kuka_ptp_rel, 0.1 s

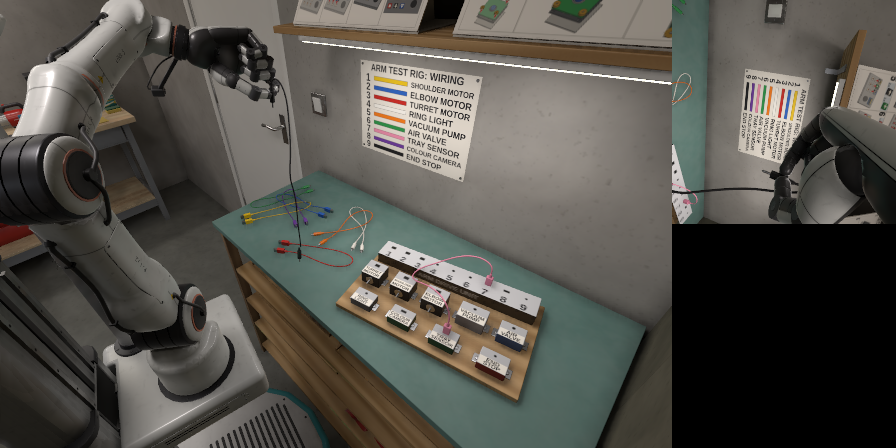R joints -64 -18 97 -94 101 -26, 430 197 521, 48 -70 -52, 82 57 -1, 0, tips 25 53 155, 26 78 157, 9 64 89, -14 61 80, -32 59 72. Torso joints 504. Base. Camera 156 -547 731, 38 70 -60, 85 -52 -7

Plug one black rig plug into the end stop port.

SET_thumb({thumb_x -0.7, thumb_y -4.5, thumb_z 3.0})
SET_index({index_x -1.0, index_y 4.0, index_z 3.0})
SET_middle({middle_x 0.0, middle_y 0.5, middle_z -1.5})
